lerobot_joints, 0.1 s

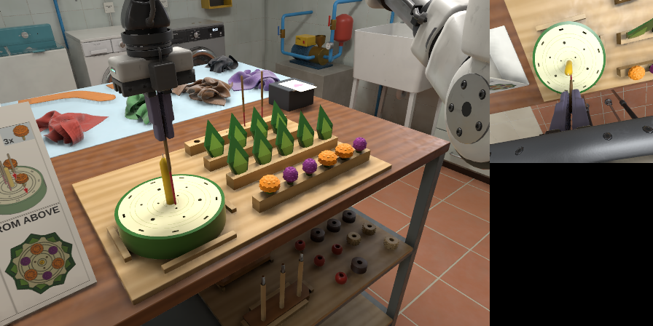R joints 34 108 -85 113 -70 88 -101, 639 183 1050, -2 0 -100, 0 -100 0, 5. Torso joints 679. Base. Camera 153 367 1273, 71 -50 -50, -59 -81 -3
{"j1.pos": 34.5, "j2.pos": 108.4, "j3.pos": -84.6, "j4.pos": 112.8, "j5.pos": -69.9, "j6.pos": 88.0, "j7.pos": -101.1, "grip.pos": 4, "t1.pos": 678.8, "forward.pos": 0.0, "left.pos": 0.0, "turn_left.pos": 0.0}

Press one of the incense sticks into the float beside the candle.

{"j1.pos": 34.4, "j2.pos": 107.8, "j3.pos": -85.4, "j4.pos": 113.2, "j5.pos": -70.8, "j6.pos": 87.3, "j7.pos": -100.8, "grip.pos": 0, "t1.pos": 678.8, "forward.pos": 0.1, "left.pos": 0.1, "turn_left.pos": 0.0}
